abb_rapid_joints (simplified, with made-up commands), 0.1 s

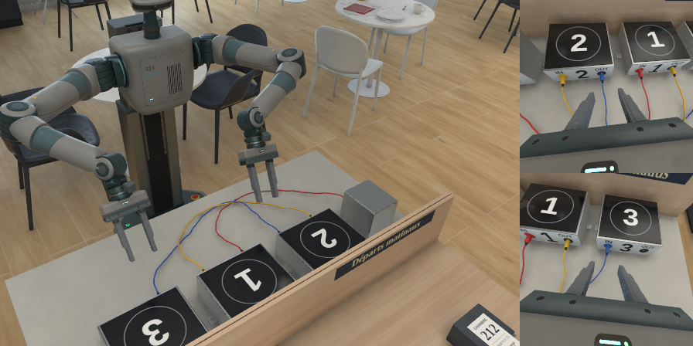R joints 103 54 -108 89 -105 54 42, 794 -414 142, 57 0 -82, -1 -100 -1, 56. L joints 100 19 -105 88 -114 61 81, 793 27 141, 57 -12 -81, 0 -99 15, 56. Torso joints 683. Base. Camera 1684 -679 1128, -63 47 -62, 58 81 3
T_ROB_R: MoveAbsJ [102.8,53.9,-108.4,88.7,-105.0,53.9,42.4], v10, fine, tool0;
T_ROB_R: g_MoveTo 56.0;
T_ROB_L: MoveAbsJ [99.9,19.4,-104.6,88.5,-113.7,61.1,81.5], v10, fine, tool0;
T_ROB_L: g_MoveTo 56.0;
Set_torso [682.7];
Set_base [0.0,0.0,0.0];

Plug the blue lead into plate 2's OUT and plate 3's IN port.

Stop;
